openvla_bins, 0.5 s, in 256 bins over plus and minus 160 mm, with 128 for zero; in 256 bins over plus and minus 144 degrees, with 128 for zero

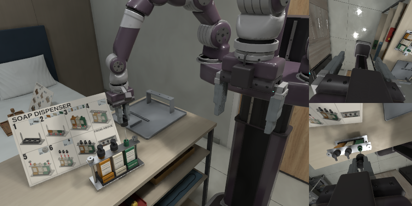R -124 60 851, 5 89 46, 78 -32 53, 20. L 180 27 433, 4 89 46, -71 -29 64, 94. Base. Camera 692, -4 -89 -45

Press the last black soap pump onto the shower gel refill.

130 171 150 128 128 128 0 128 128 128 128 128 128 255 128 128 128
